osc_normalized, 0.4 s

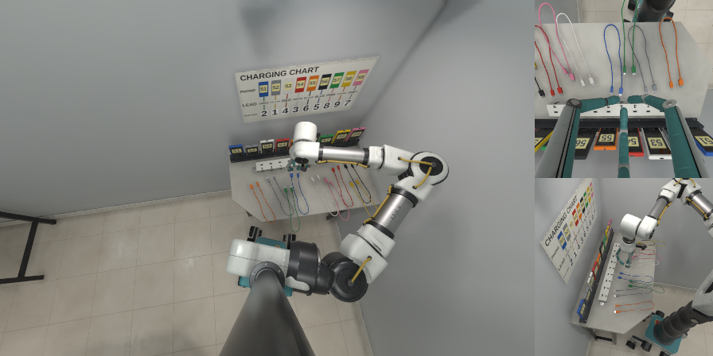R 454 -44 201, 3 1 -100, 18 98 1, 17, tips 0 -15 199, 13 7 199, -13 7 199. Base. Camera 36 5 1091, 35 7 -93, 20 -98 0

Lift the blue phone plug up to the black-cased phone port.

[0.119, -0.105, -0.394, 0.012, -0.047, -0.083, 0.79, 0.000, 0.000, 0.000, 0.000, 0.000, 0.000, 0.000, 0.000, 0.000, 0.000, 0.000, 0.000]
